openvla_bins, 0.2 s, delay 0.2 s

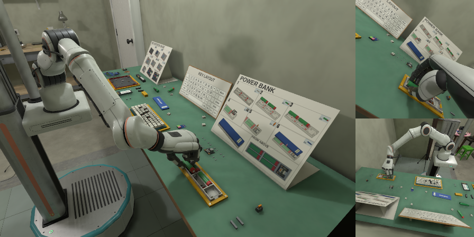R 35 164 753, 26 77 58, 82 -49 30, 13, tips 21 48 176, 34 82 178, 9 82 178, -14 61 80, -31 60 72. Base. Camera 557, -3 -86 -50

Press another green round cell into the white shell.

128 128 128 128 128 128 0 128 128 128 128 128 128 128 128 128 128 128 128 128 128 128 128 128 128
